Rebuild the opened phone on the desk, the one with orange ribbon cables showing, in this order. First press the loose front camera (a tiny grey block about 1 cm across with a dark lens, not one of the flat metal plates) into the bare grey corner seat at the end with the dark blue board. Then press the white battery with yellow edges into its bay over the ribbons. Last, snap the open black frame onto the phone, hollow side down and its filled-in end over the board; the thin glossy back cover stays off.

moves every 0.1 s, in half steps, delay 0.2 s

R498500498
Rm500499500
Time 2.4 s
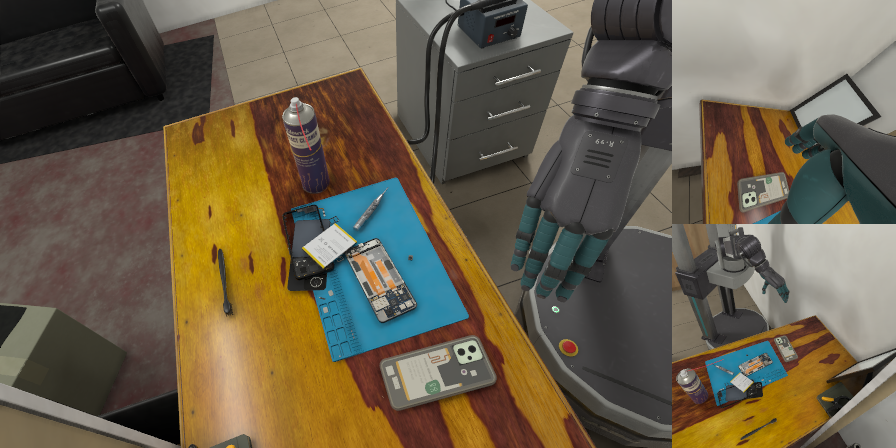C554 R550600309499600499453499412093t515490622i521603619m504605623r487605619l472601598e583561339

Ri498500500m500485501r500493502l500498501
Ri496500500m500461494r500464501l501481507
Ri495500500m501442477r501442485l504457503
Rm502448466r503439464l509440482
Rm502470470r504461461l509451468
Ri499500500r503483472l507474470
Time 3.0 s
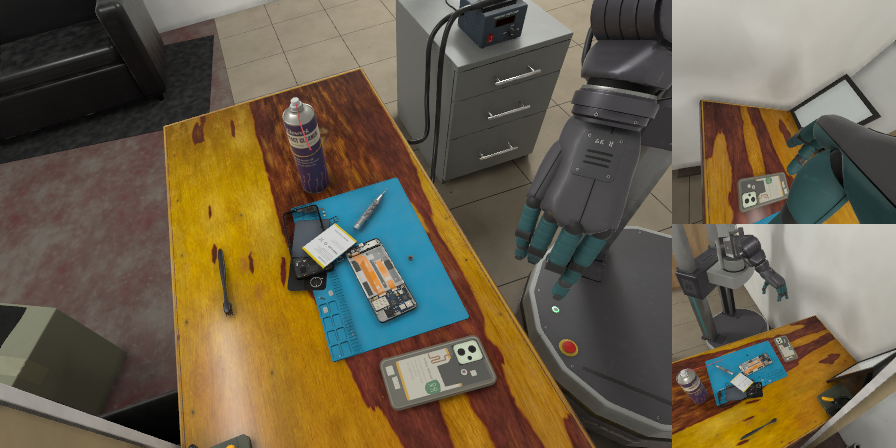C554 R550600309499600499453499412071t515490622i517603619m505548604r488548608l475559602e583561339

Rm501497493l503492483
Rr500499494
R490512509500508500500t500504500i500497501r500500497
R476528524500522500500t500508500i500494502l501500499
R466538535500532500500t500510500i500491503
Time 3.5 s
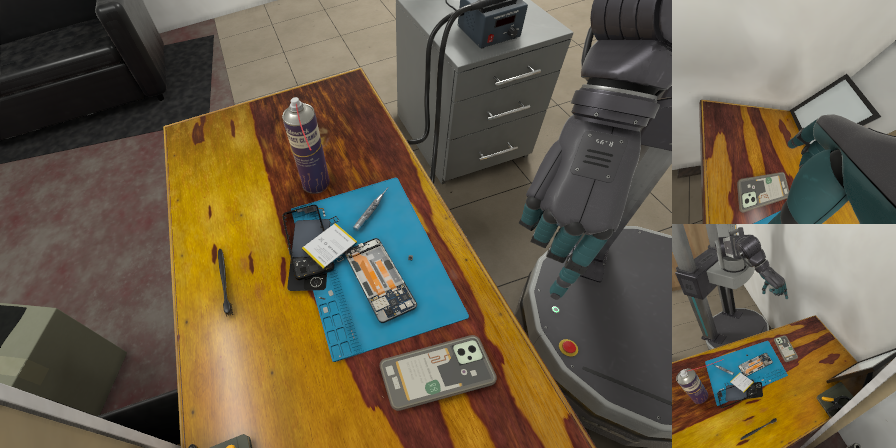C554 R549601309499600499451499413064t515491622i516603619m506536587r491532579l481532571e583562340

R461542540500536500500t500510499i499490502
R460546542502538500500t500510496i499490497
R460546542502538500500t500511489i500490492
R460548542502540500500t500510487i500490487
R461548538502538502500t501510489i501490487
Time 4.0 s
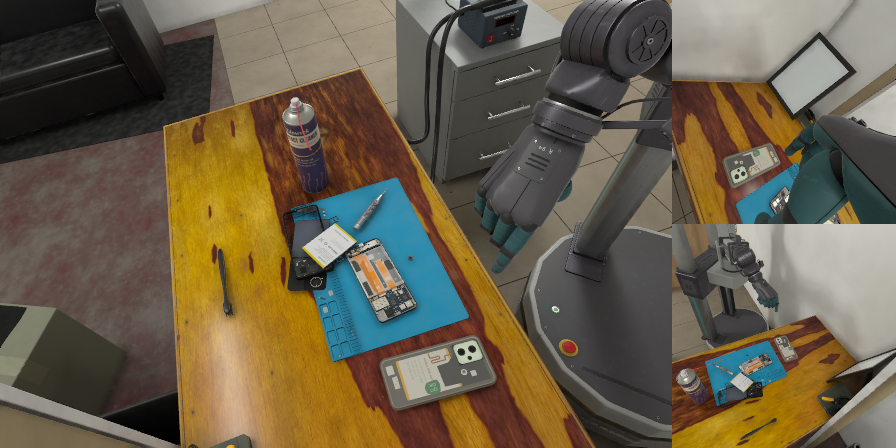C554 R539613320500600499426500433039t515508618i515587618m506536587r491532578l482532571e581571345

R463548538502538502500t501509492i501490491
R463550538502538500500t501510495i502490496
R463552538502538500500t501510497i501491499
R463552536502538502500t501510498i501491499
R466552535502538502500t501509499i501495499
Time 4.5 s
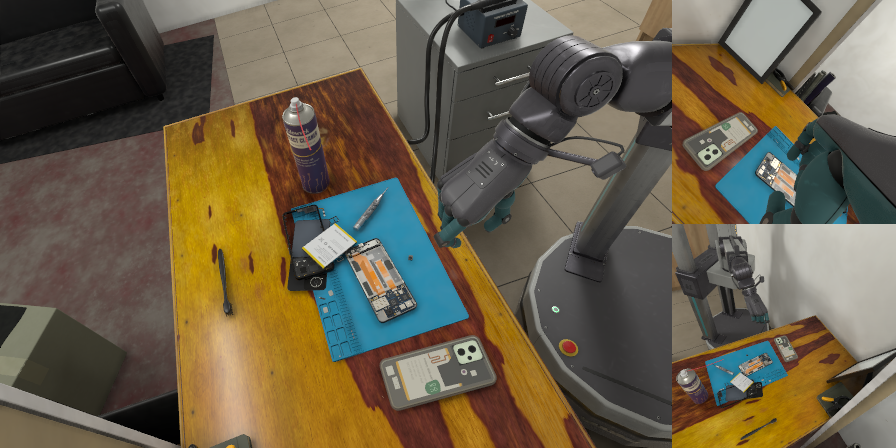C554 R529626331501600499407500463016t517523605i517572606m507536587r491532578l482532571e578581347

R468556535502540500500t501501499i501495499
R468558533502538500500t500499500
R468558531502538502500t500499500
R471558529502538502500t500502500
R473554528502536500500t500501499i500498499
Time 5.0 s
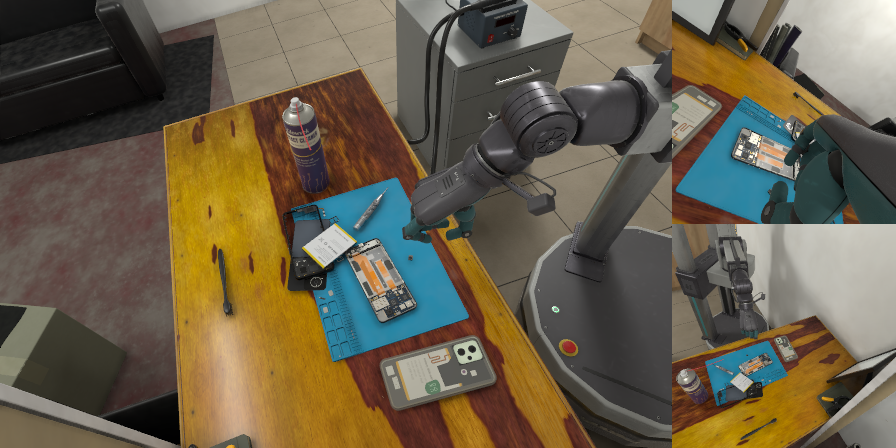C554 R520641341500600499400500497007t518528604i518564605m507536587r491532578l482532571e573593347

R481538519502526500500t500506498i501493497m500499497r500499496l501499497
R491518507t500501500i500500501m499500500r500500499l501500500
R498504500t500504499i500497499m500500499r500499498l501500499
Rt500499502i499504502m500501502r500500501l500501502
Rt500499501r500500501
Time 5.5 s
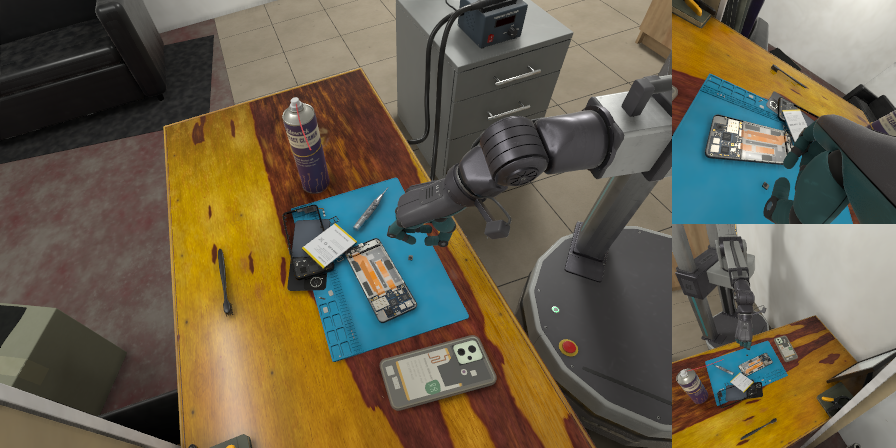C554 R516649345500600500401500516000t518533603i519561604m506536586r491531577l482532569e569600347

hold
hold
R499500496
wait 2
R500504500500502500500
R495522507500508500500
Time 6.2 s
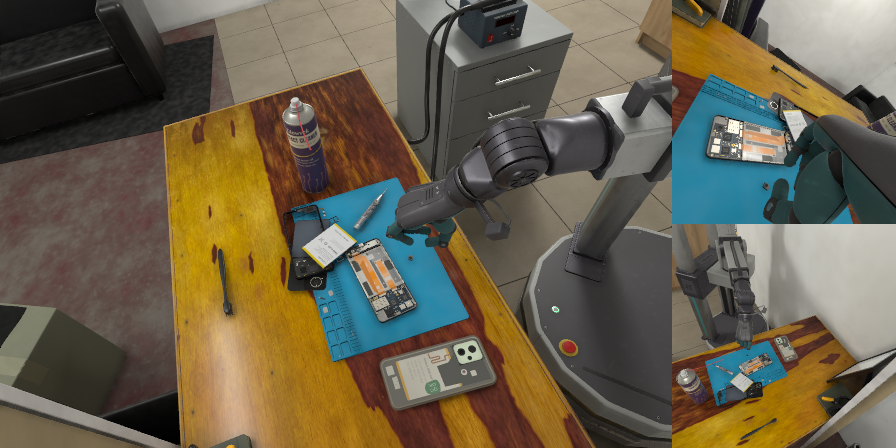C554 R516649345500600500401500516004t518532604i518564605m506537587r491531578l481532571e569600346

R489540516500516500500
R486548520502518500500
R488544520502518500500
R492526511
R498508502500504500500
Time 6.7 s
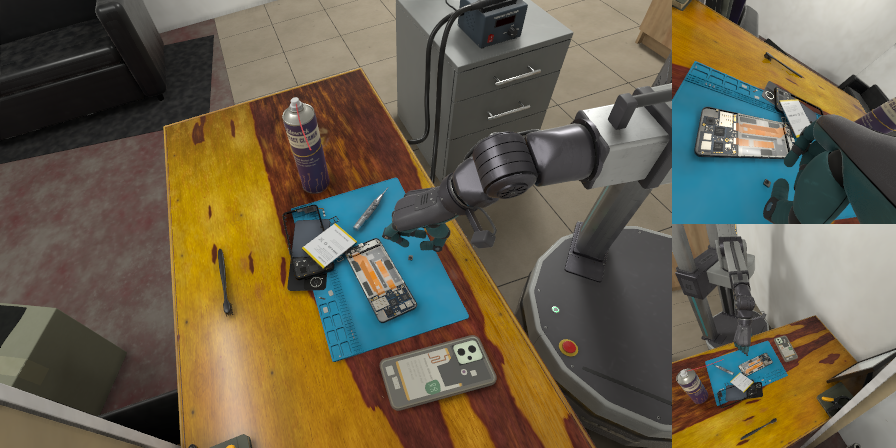C554 R514658348500600500404500527004t518532604i518564605m506537587r491531578l481532571e567608347

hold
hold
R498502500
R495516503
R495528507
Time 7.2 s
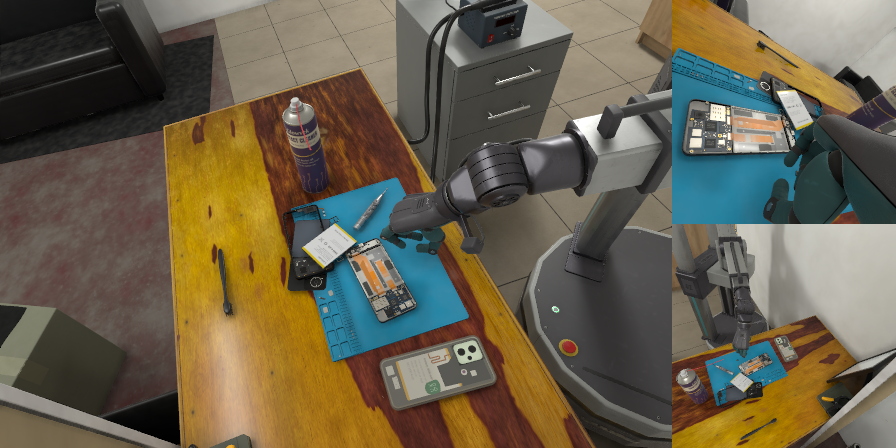C554 R513660350500600500405500530004t518532604i518564605m506537587r491531578l481532571e566609347

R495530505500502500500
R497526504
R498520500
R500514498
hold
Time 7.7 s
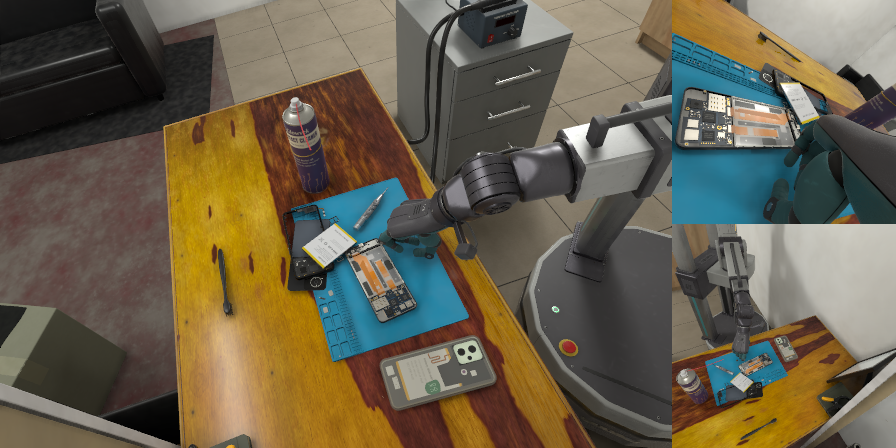C554 R512667351500600500405500531004t518532604i518564605m506537587r491531578l481532571e565614348

hold
R500482502502496500500
R496464510502490500500
R487462528500480498500
R478470545500472498500
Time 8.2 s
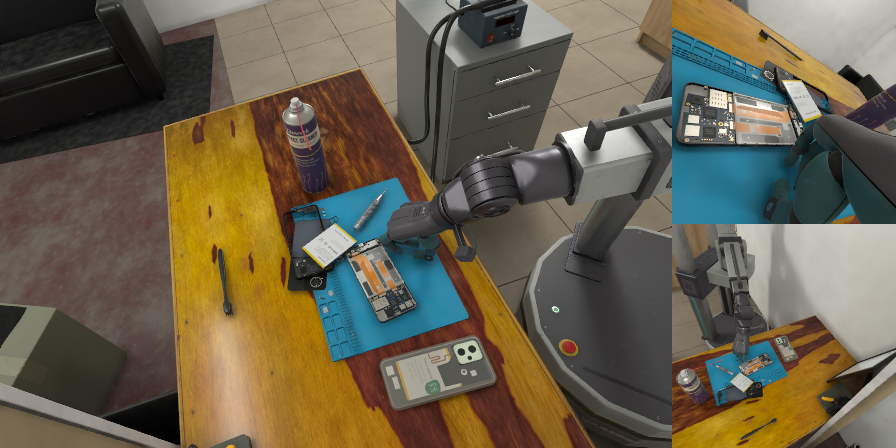C554 R512665352499600500404499529004t518532604i518564605m506537587r491531578l481532571e565612349

R475484549500472500500
R479494541500478502500
R488500522500488500500
R497500506500496500500
hold
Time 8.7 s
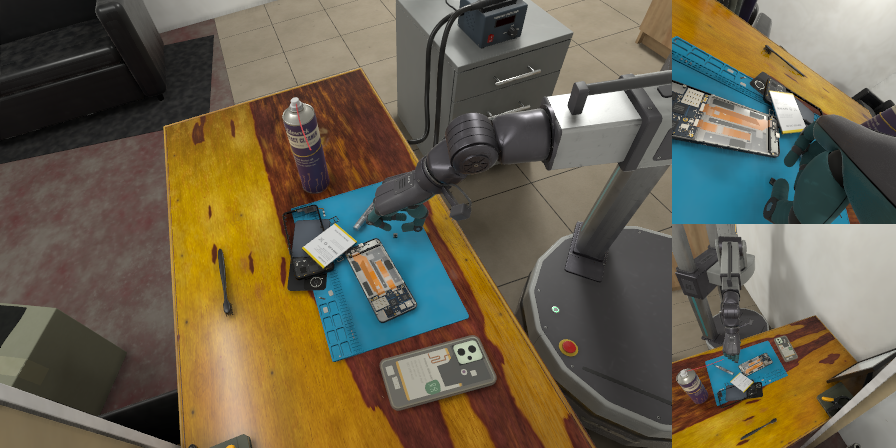C554 R507660362500600500400500508004t518532604i518564605m506537587r491531578l481532571e560609362

hold
R501516496500498500500
R501530496500496500500
R501530496500496500500
R503526496
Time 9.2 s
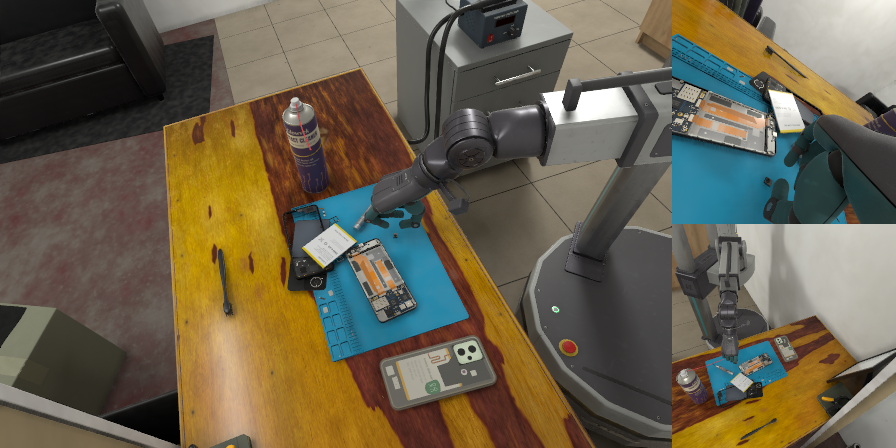C554 R507662362500600500400500506004t518532604i518564605m506537587r491531578l481532571e560611363

R503518496
R500512498
hold
hold
R500502498
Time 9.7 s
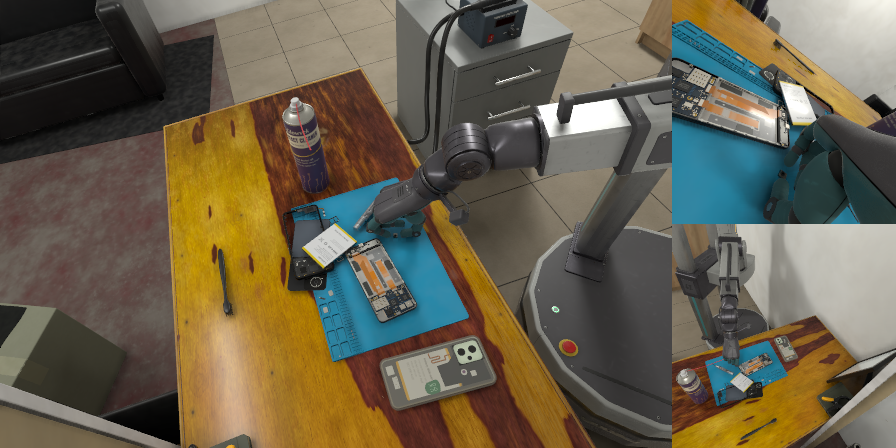C554 R507667362500600500400500505004t518532604i518564605m506537587r491531578l481532571e560615363

hold
Rt500502500i500499500
Rt500505500i501496499
hold
Ri501496500
Rt500502500i500496500
Ri500496500
Rt500502500i500496499
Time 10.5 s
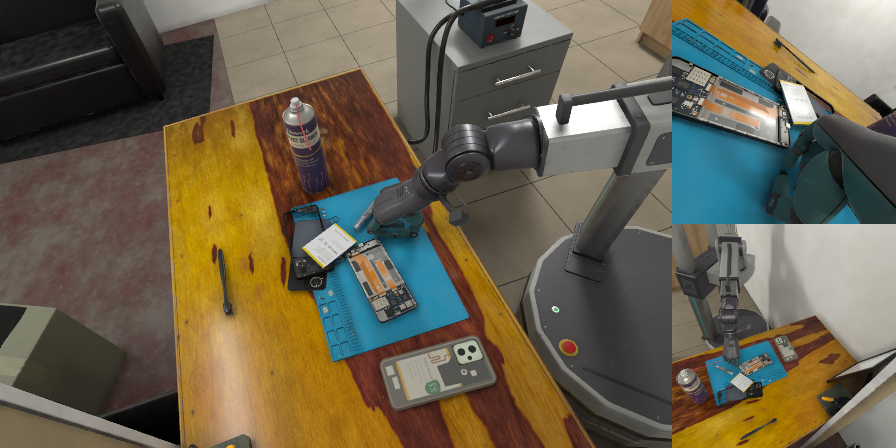C554 R507668362500600500400500505000t518536604i519560604m506537587r491531578l481532571e560615363

Rt500503500i501495499
Rt500501500i500499500
Rt500501498i500498498m500499498r500500498l501500499
Rt500502497i500497497m500498496r500499496l502499496
Ri501497498m500498496
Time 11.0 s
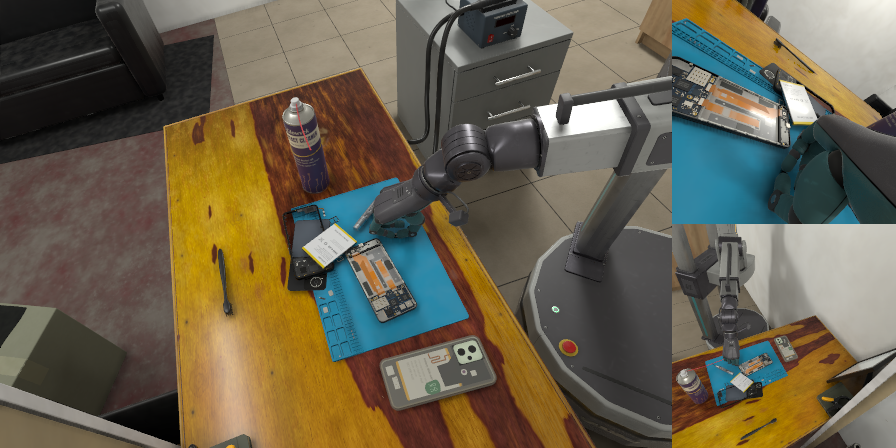C554 R507668362500600500400500505000t518538604i519556604m506537587r491531578l481532571e560615363

Rt501503499i501497499m500498496r500499496l502499496
R500494498m500498496r500499496l501499496
R500488498t500503499m500498496r500499496l501499496
R500482498500498500500t500504498i500497498m500499496r500499496l501499496
R499478496500496500500m500499496r500499496l501500497
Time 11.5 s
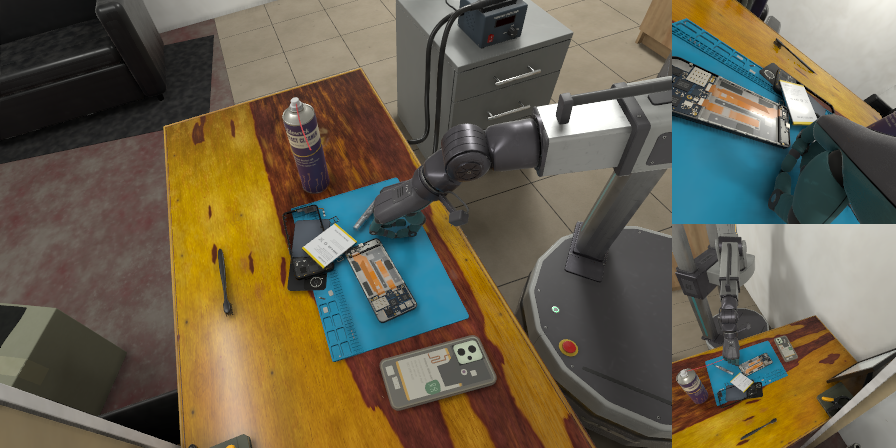C554 R507667362500600500400500505000t518538604i520555603m507534581r492530573l483531564e560614363

R495472483500492500500m500499496r500499496
R492468464500486500500m500499496r500499496l500501498
R486476439500480500500
R481486420500476500500
R478494405500472500500t500505497i500497499m500501498r500500498
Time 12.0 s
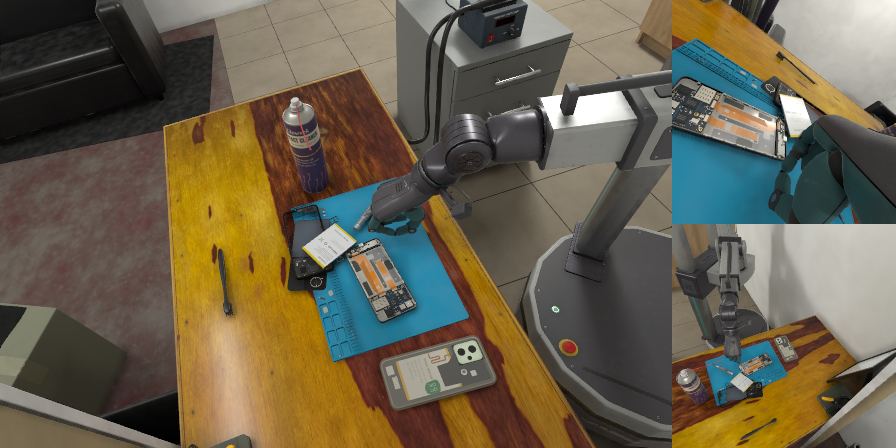C554 R506660357500600500400500497000t518538604i520555602m507532575r492529568l483531559e558609359

R477500399498470500500
R478504401498472500500
R479506411498474500500
R480508426498478500500
R483510444500484500500
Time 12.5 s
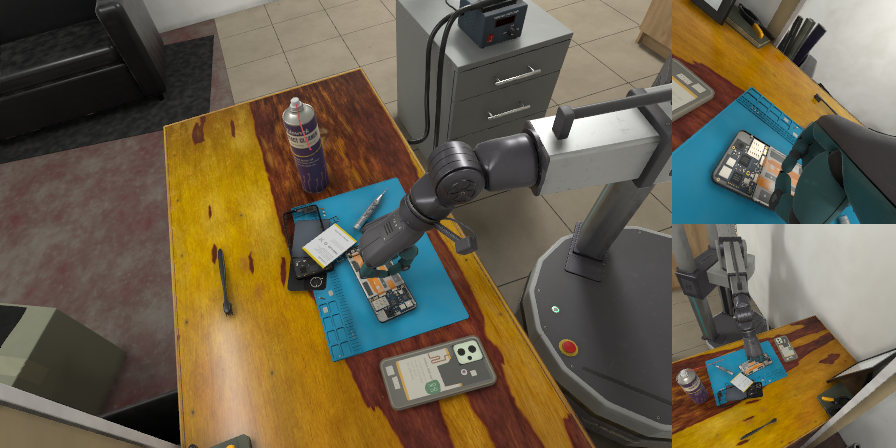C554 R501659332500600500404500472000t517538604i519555603m507533572r492528567l483531559e550608344

R489508468500490502500
hold
R500500498498500500500
hold
hold
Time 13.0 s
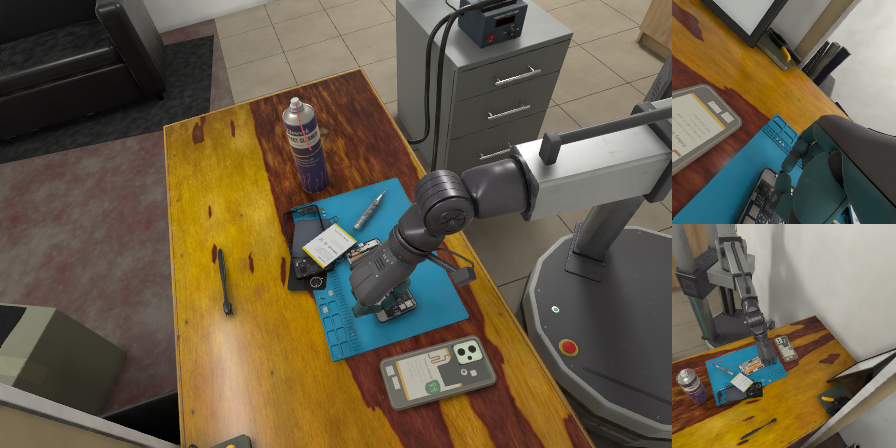C554 R498661322500600500408500461000t517538604i519555603m507533572r492528567l483531559e547610339

R499510494
R498518489
R498518489
R499516494
R501512496
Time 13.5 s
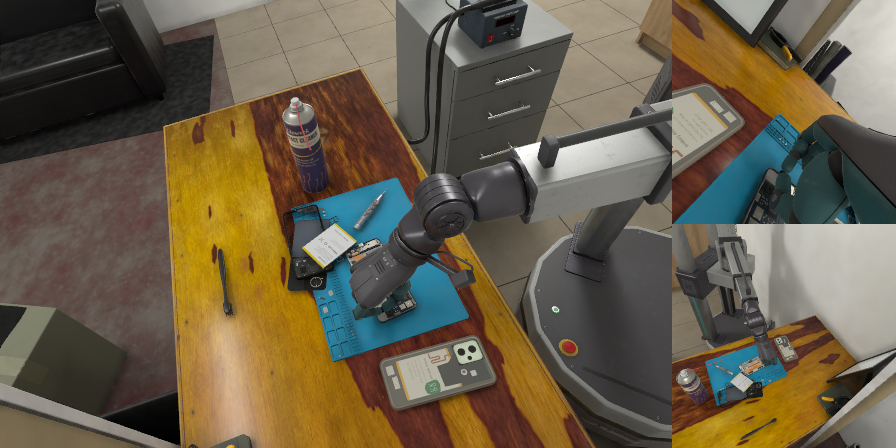C554 R497663321500600500408500462000t517538604i519555603m507533572r492528567l483531559e547612338

R500510498
hold
hold
hold
Rt501503498i500498499
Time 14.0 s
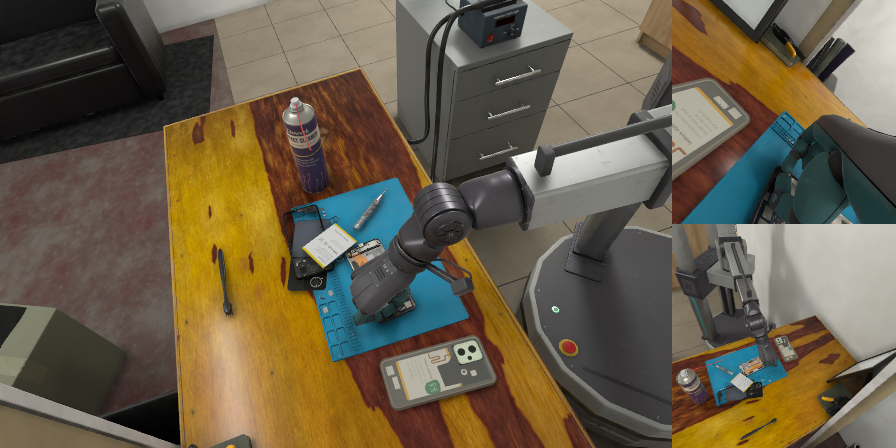C554 R497666321500600500408500462000t517538604i519555603m507533572r492528567l483531559e547614338

Rt500499500i500500499r500500501
Ri500501500r500500501
Rt500499500r500500499
Rt500498500i500503501m500500502r500500501l500500501
Rt500495501i499506502m500501503r500500503l500500502
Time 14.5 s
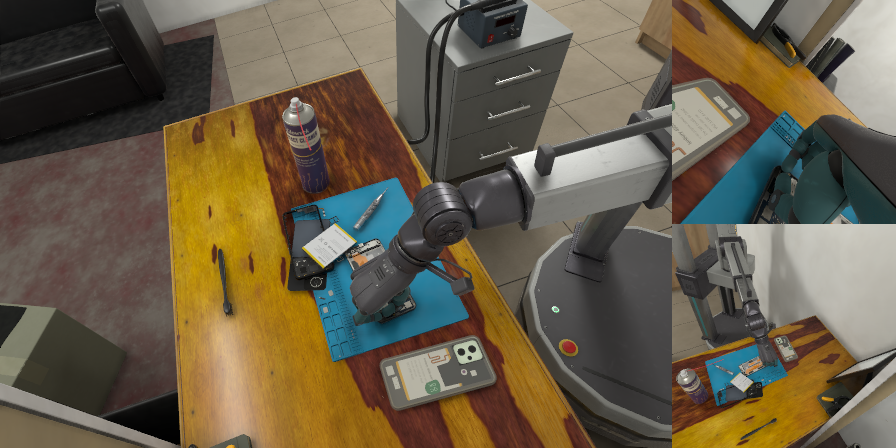C554 R497666321500600500408500462000t517538604i519555603m507533573r492528568l483531559e547614338

Rt500494500i499507501m500500507r500500505l500499506
Rt500497500i499505501m500501507r500501503l500500506
Ri499504501m500501504r499501504
Ri499501500m500501503r499501503l500501503
R500492500m500501503r499501503
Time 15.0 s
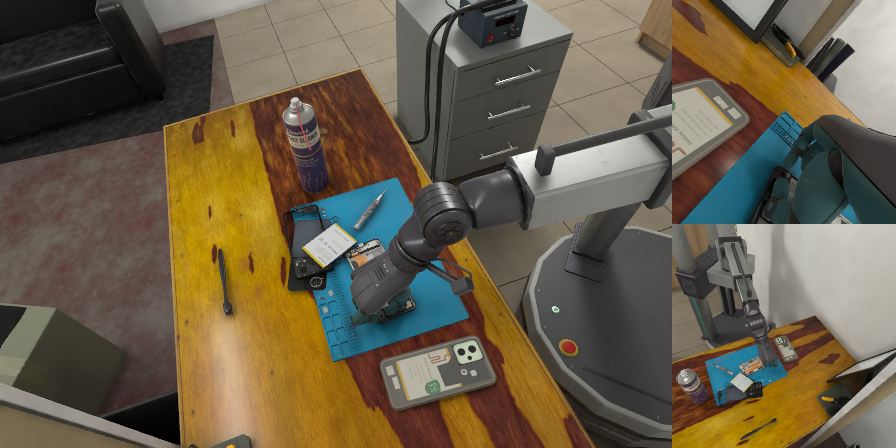C554 R497666321500600500408500462001t517532604i518562604m507533580r492529572l483530564e547614338

R498478500r500501503l500501502
R498466500m500501503r500501502l500501502
R500460502m499501503r500501502l500501502
R500466502m499501503l500501504
Rm500501503
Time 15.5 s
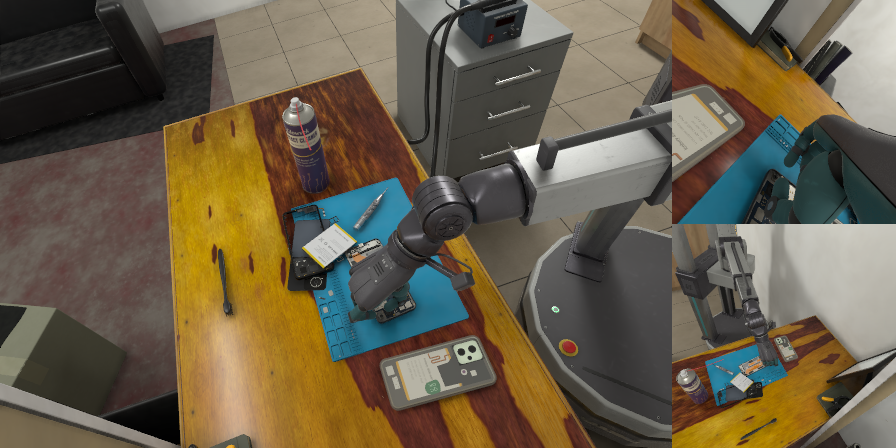C554 R497661321500600500408500462001t517533604i518563605m507535584r491531577l482532567e547609339

Rm500501502l500500502
R498500498l500500501
hold
Rt504502501i500503502m500501501
Rt524513503i498522509m499507514r499503507l500501502
Rt541530496i501550506m497548536r497522529l497506514
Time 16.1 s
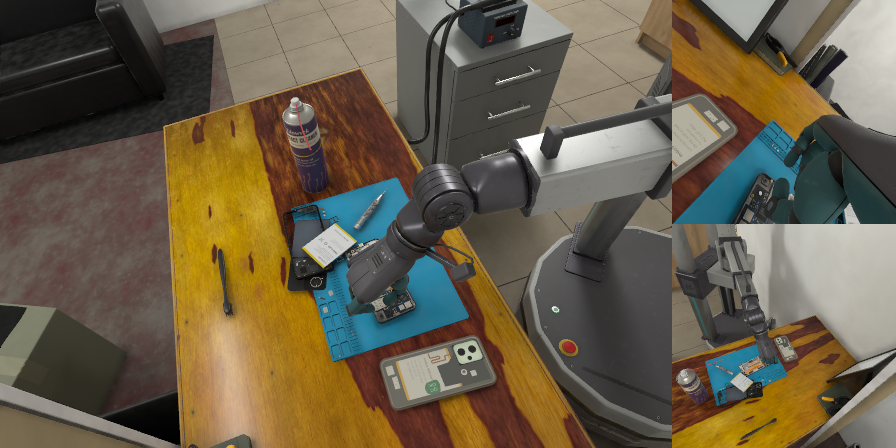C554 R497658321500600500408500462002t518533604i518563605m506536587r491531579l482532570e546607339

Rt543545484i503564491m496586527r491571537l487535531
Rt523552472i509553480m499597499r493596513l478572520
Rt499545471i509529481r495585486l480577497
Rt487529481i506511490l488554481
Rt492512491i501500501m501506495l498521485
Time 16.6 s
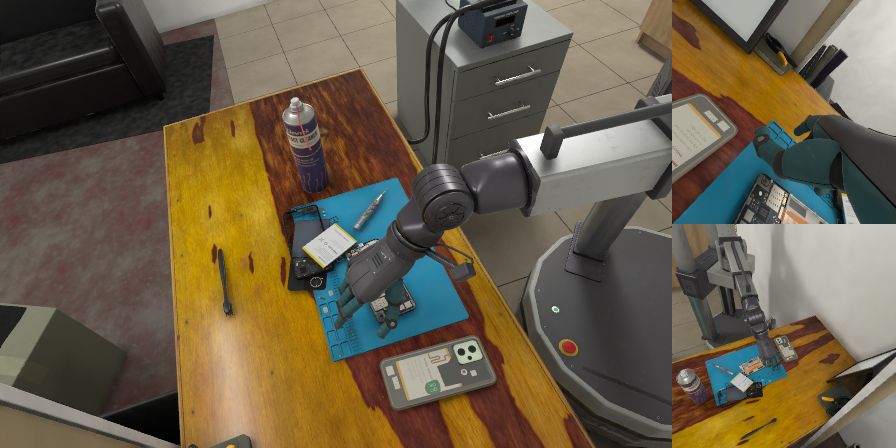C554 R497658321500600500408500462032t568583588i523633599m503628615r483611614l466582602e546607339

Rt496497504i494479518m500483511r500497503
Rt495480511i491449529m500439518r501464521l501488510
Rt485465512i492424522m501410498r505415511l509447518
Rt473455503i497436508m502416473r507406484l517424499
Rt473462495i501463499m501450464r507431463l517433479
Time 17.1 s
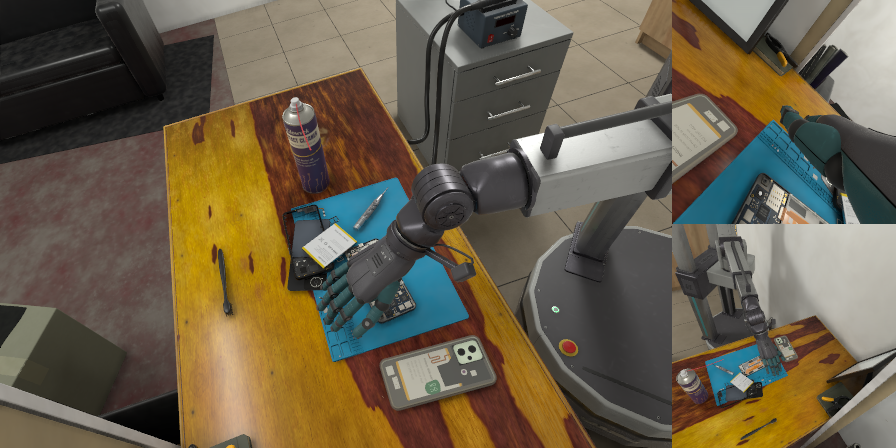C554 R497658321500600500408500462000t553591584i519605618m504605622r483618611l460611590e546607339

Rt480475496i501488498l516466472
Rt490490496i500496499m501495491l508491486
R500500498t497497498i500499500r501498494l502496491
R501506496t497497498i500498499r500499498l502498497
R501518494i500496499r500500498l501499498
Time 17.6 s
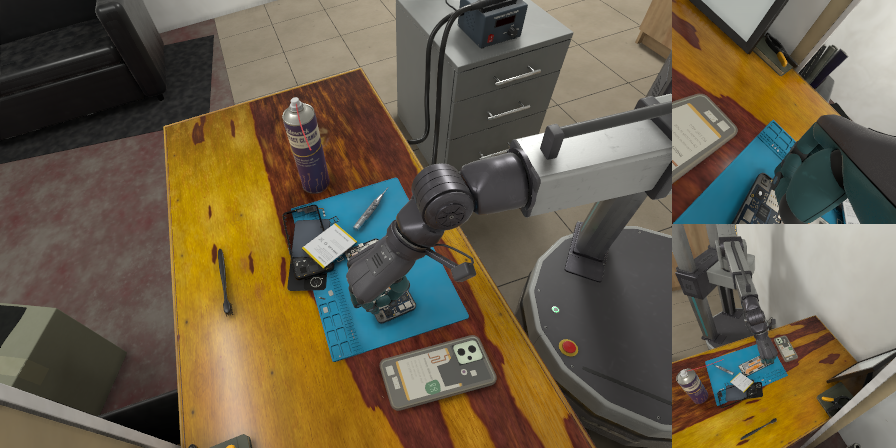C554 R497658321500600500408500462000t523547582i517554621m506536587r491532581l479534576e546607339

R501524494t499498499l501499498
R501520496t499499499i501496499
R500514498i500498500
R500510498t499500500
R500508498
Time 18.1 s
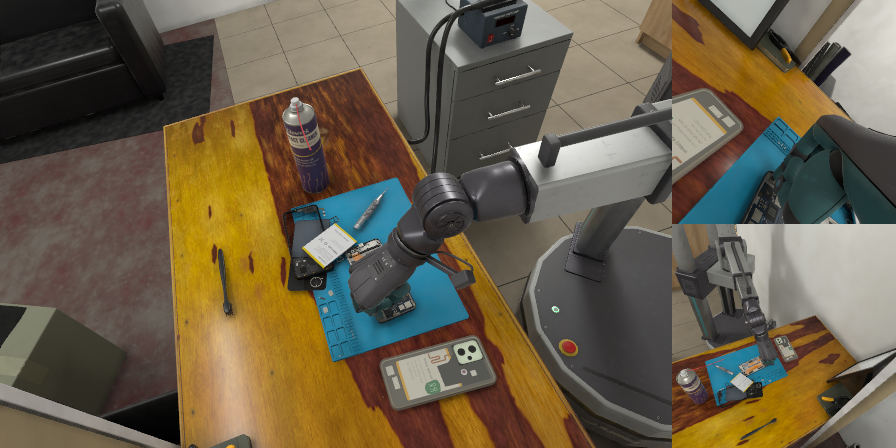C554 R497662321500600500408500462000t522545580i518550619m506536587r491531578l481532571e547611338

hold
hold
R500506498
Ri500501500
hold
R500504500
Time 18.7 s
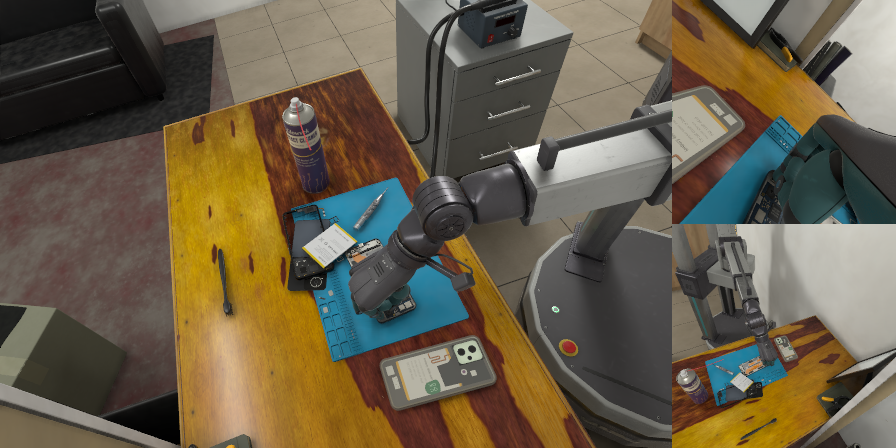C554 R497663321500600500408500462000t521545580i518549619m506536586r491531578l481532571e546611338

R500490500
R500472498
R500458498
R500458498
R500472498
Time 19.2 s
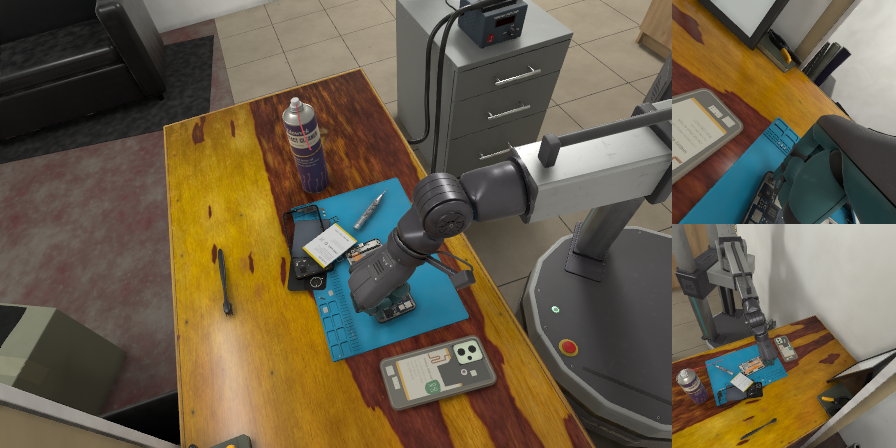C554 R497659321500600500408500462000t521545580i518550619m506536586r491531578l481532571e547607338

hold
hold
hold
Rt499500502i500502501m500501501
Rt498497516i499516504m499505509
Rt496479535i500529504m498525528
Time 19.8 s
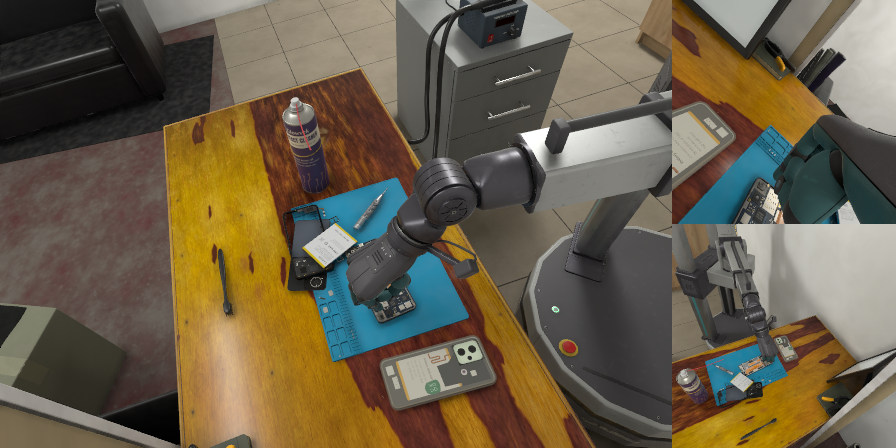C554 R497654321500600500408500462000t521545580i518550620m506536587r491531578l481532571e547604338

Rt495458539i504543501m499545534l501501500
Rt495448526i506537497m500556525
Ri506525495m502541511
Rm502527501
Rm501513500
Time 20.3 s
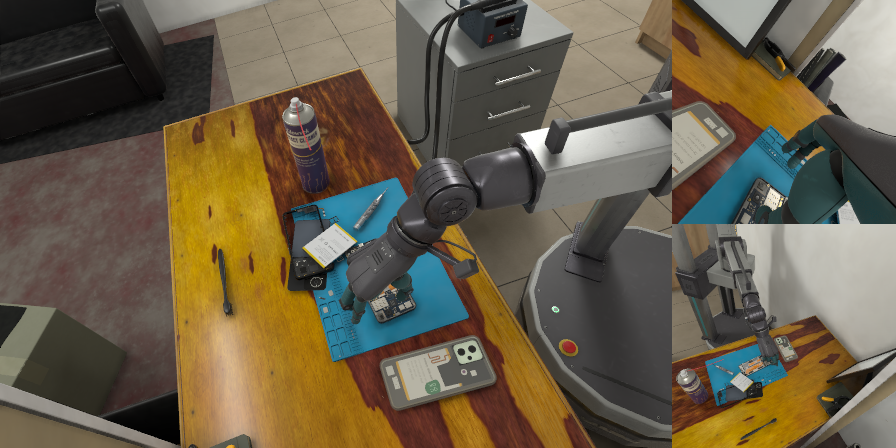C554 R497654321500600500408500462085t515496623i522599620m505592623r491531578l481532570e547604338

Rm500507499
R495500507500508502500t500503500i500496501m500495500
R484500522500524502500t500507500i500493502m500489500
R479500531498534502500t500510500i500491503m500489500
R478500533498536502500t500510500i500493502m500496500
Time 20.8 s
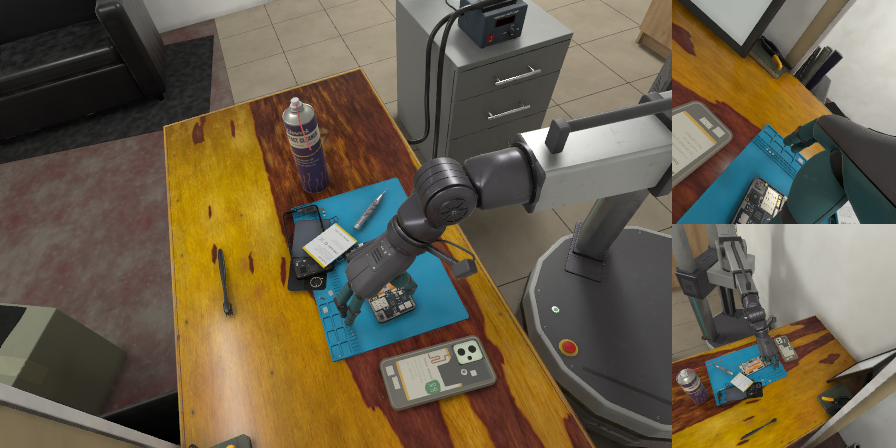C554 R496654323499600499405499469091t515493622i524600620m506599623r491531578l481532570e546604339

R478500535499536504500t500503500i500498501m500497500
R476500534499536504500t500503500i500498501
R476500534500536502500t500502500l501500500
R476500534500538502500t501514500i500493501m500493500r500499497l501499498
R476500532499536504500t500500499i500499501m500500499r500500499l501500500
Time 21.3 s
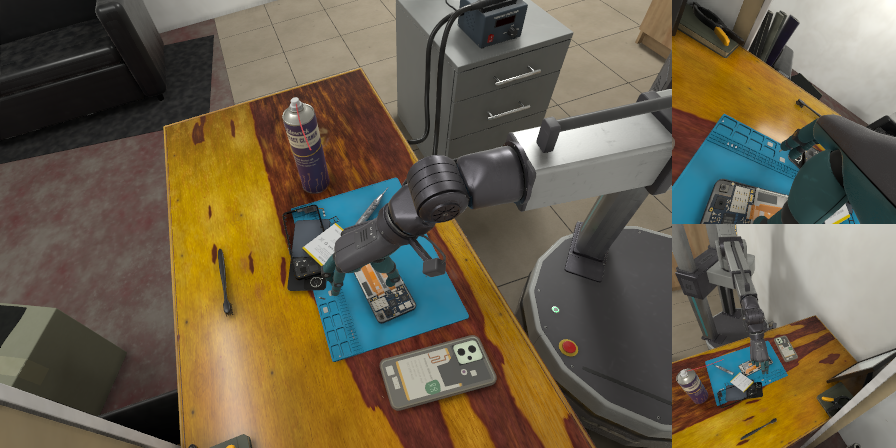C554 R489654333497600497400497502076t515502622i524593622m506592623r491531578l481532570e544605340

R478500533499536504500t500506500i500497501m500497500
R478500533500536502500t499494500i500503500m500503500r500500501
R476500532500536502500
R476500532498536502500
R476500534497536504500
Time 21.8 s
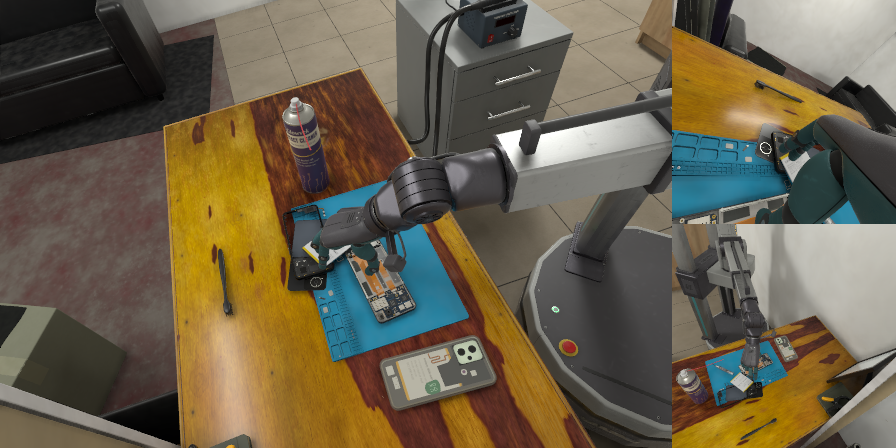C554 R483654342494600497407496536071t515505623i524591622m506591623r491531578l482532570e538605340

R478500535499538504500m500501500
R478500535500536502500
R476500532500536502500
R476500532500536502500
R483500526500528502500
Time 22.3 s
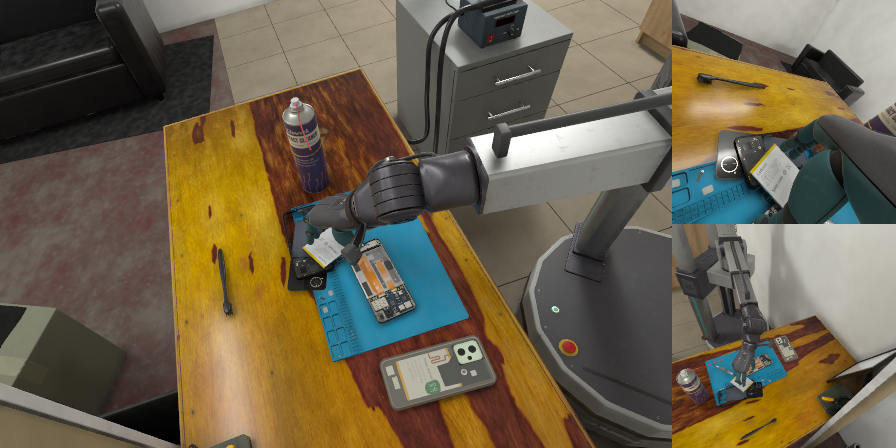C554 R477654352491600497424495565074t514503622i524592622m506592623r491531578l482532570e530606341

hold
R498498500
hold
hold
R500514498500500498500
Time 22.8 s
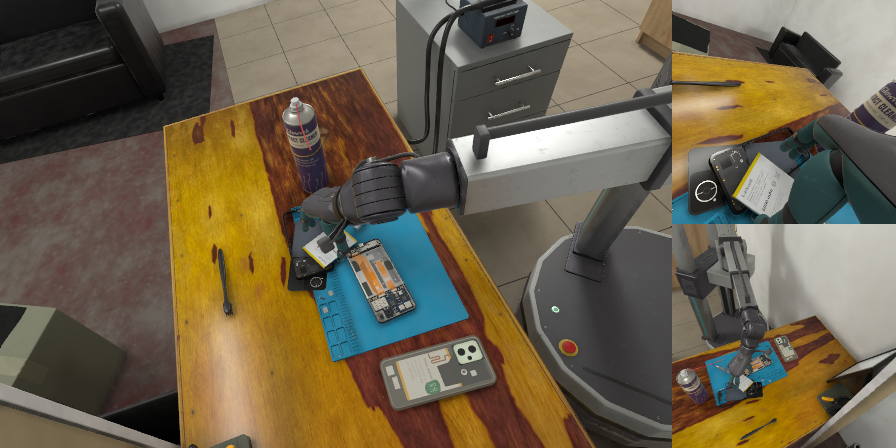C554 R474654355490599497433495574074t514503622i524592622m506592623r491531578l482532570e526606341

R500528500
R498528500
R498522498
R500518498
R500514498
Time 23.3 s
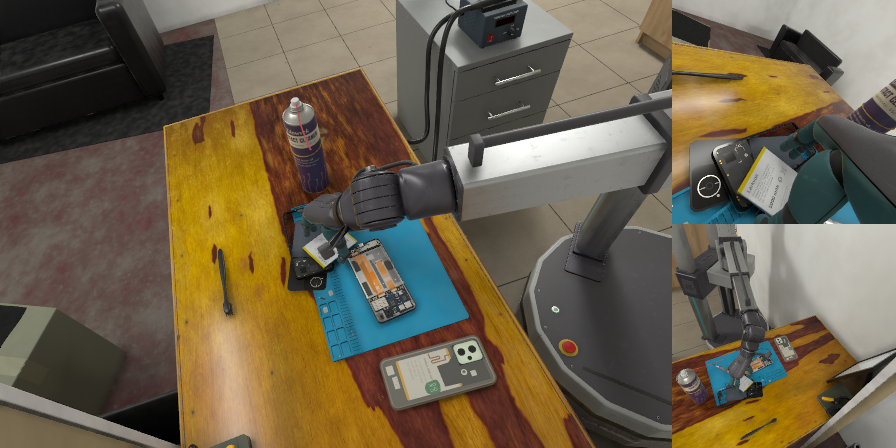C554 R474660356490600497433496574074t514503622i524592622m506592623r491531578l482532570e525611341

hold
hold
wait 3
R502498498
hold
hold
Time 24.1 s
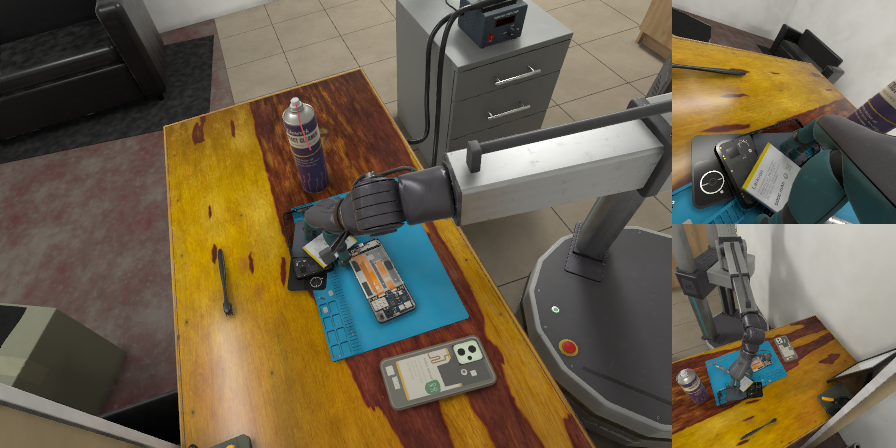C554 R474662356490600497433495574074t514503622i524592622m506592623r491531578l482532570e526612341

hold
Rt501504500i500496501m500497500
Rt501507500i500493501m500493500
Rt500510500i500490501m500490500
Rt500510500i500489500m500489500
Rt500506500m500495500
Rt501503500i500502500m500499500r500500499
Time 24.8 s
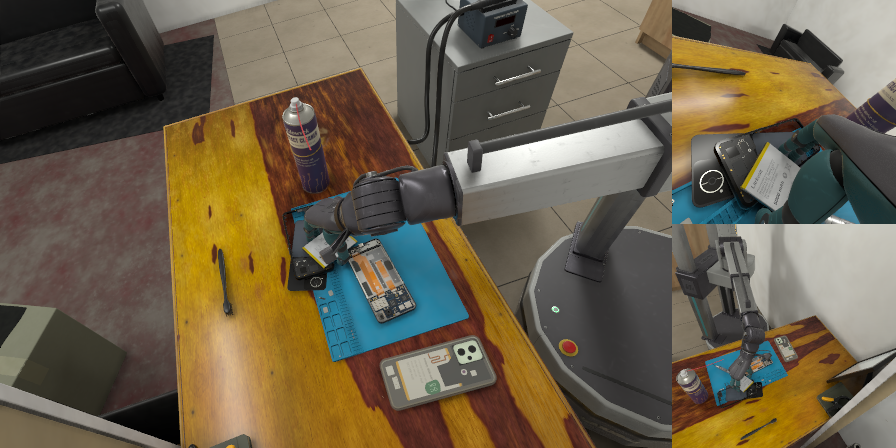C554 R474662356490600497433495574061t515509622i524584623m506585623r491531578l482532570e526612341

Rt501511499i499500501m500496499r500499496l501499497
Rt502517497i499496500m500492498l502499496
Rt501515498i499493500r500499496
Rt501517497i499489499m500487498r500499496l502500496
R500494498r500499496l501499496
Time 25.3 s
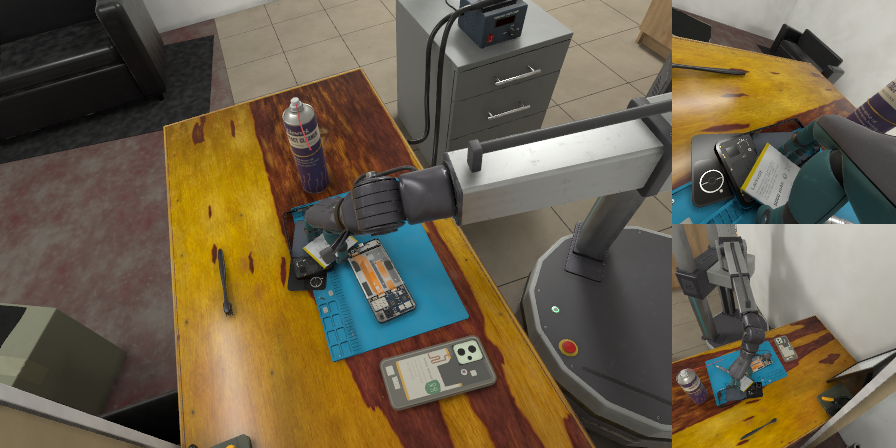C554 R474662356490600497433496574059t516511622i523585623m506584623r492530575l482531567e526612341

R502486498t500518497i500490500r500499496
R507480493500492500500r500499496l501499496
R514482488502480498500
R521488485502470498500r500499496l501500497
R521492485502466498500r500499496
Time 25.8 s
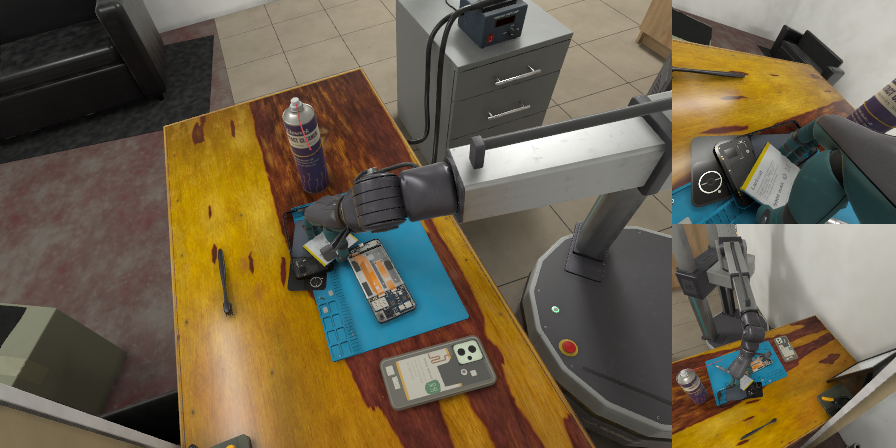C554 R475659355491600497429495571058t516510622i524583623m507583623r492529570l483530561e528609342

R523496486502464498500
R523498484502464498500r500500496l500501499
R523498484502464498500
R521498485501466496500
R523500486501464496500
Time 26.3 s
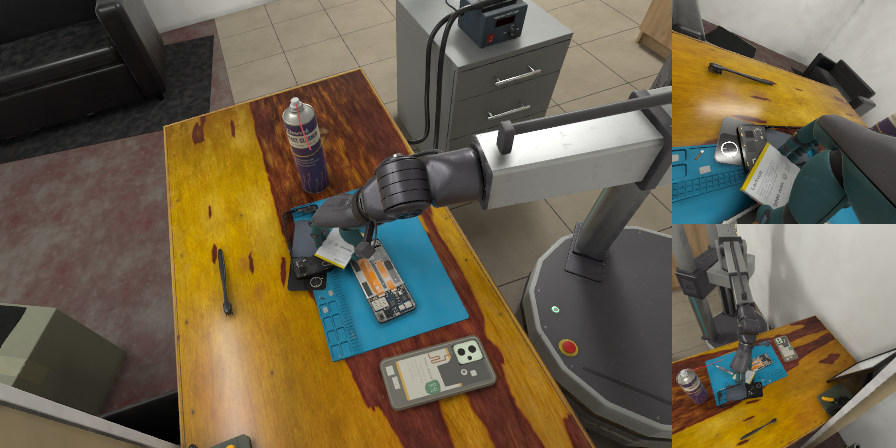C554 R481657351493600497411495545058t515510622i524583623m507583623r492528566l483530558e537608345

R523500486502464498500
R521500483502464498500
R521500483500464498500
R523500484500464498500
R523500486503464496500
